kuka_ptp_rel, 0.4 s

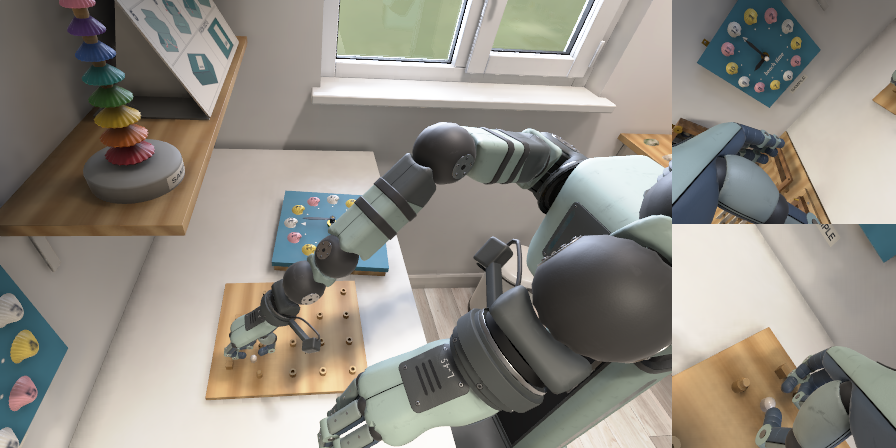R joints 114 -14 10 69 11 -7 8, 659 -55 24, 1 0 -100, 100 4 1, 10, tips 14 23 91, 14 56 92, 5 36 62, -9 34 56. L joints 151 32 56 96 67 -18 -28, 527 195 334, 0 0 -100, -100 0 0, 81, tips 13 10 103, 18 -89 104, 3 -89 105, -11 -90 102. Torso joints 671. Base. Camera 615 303 672, -19 -72 -67, -98 19 7

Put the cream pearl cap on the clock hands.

R: PTP_REL {A1 -1.86, A2 -0.17, A3 -0.33, A4 -1.05, A5 0.08, A6 0.77, A7 -0.02}
